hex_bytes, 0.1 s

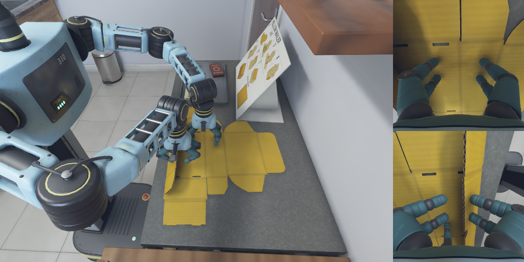R -77 598 444, 0 100 0, -100 0 5, 32, tips 19 -24 109, 19 24 108, -19 25 109, -19 -25 109. L 6 617 549, 0 100 0, 100 0 -5, 72, tips 19 45 131, 19 -43 131, -19 -44 131, -19 44 131. Base. Camera 1494, -3 72 69, 100 4 0

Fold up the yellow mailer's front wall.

800800800800800800B508008008008008008008008008008008008008008008008008008005BB800800800800800800800800800800800800800800800
